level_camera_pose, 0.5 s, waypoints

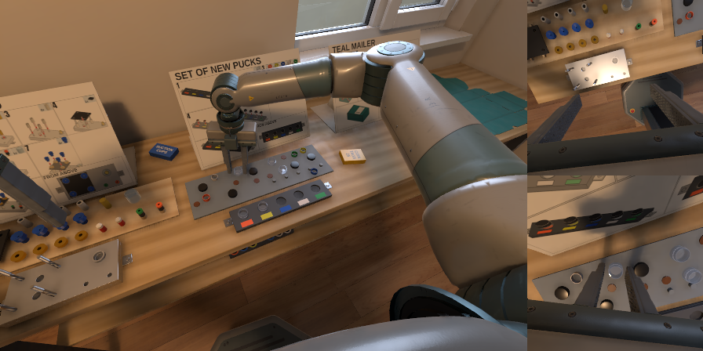R -82 529 480, 0 100 0, 100 0 -5, 38. L -380 301 154, 0 100 0, 96 0 30, 128. Camera 1316, 0 76 65, 100 0 0
R480632370500600500600500495038 L405575289500600500596500530128

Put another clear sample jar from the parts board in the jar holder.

R480633370500600500600500495017
